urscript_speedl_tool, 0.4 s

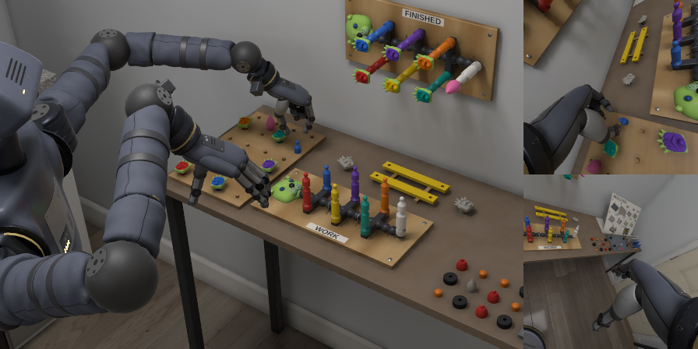R -117 881 1168, 0 100 0, 100 0 5, 96, tips 15 -12 123, 21 106 124, 4 106 125, -13 107 122, -28 104 102. L 5 1128 1744, 0 100 0, -100 0 -6, 15, tips 15 -26 124, 16 -69 125, 6 -43 74, -10 -40 66, -21 -39 59. Base. Camera 1205, -4 58 81, 100 7 0

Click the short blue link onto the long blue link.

speedl(in_tool([0.000, 0.000, 0.000, 0.00, 0.00, 0.00]), a=5) # right
rq_move(0) # right
set_thumb([0.000, 0.000, 0.000]) # right
set_index([0.000, 0.000, 0.000]) # right
set_middle([0.000, 0.000, 0.000]) # right
set_ring([0.000, 0.000, 0.000]) # right
set_little([0.000, 0.000, 0.000]) # right
speedl(in_tool([0.000, -0.003, 0.089, 0.00, 0.00, 0.00]), a=5) # left
rq_move(216) # left
set_thumb([0.000, -0.004, 0.000]) # left
set_index([0.000, 0.000, 0.000]) # left
set_middle([0.000, 0.000, 0.000]) # left
set_ring([0.000, 0.000, 0.000]) # left
set_little([0.000, 0.000, 0.000]) # left
set_base([0.000, 0.000, 0.000])
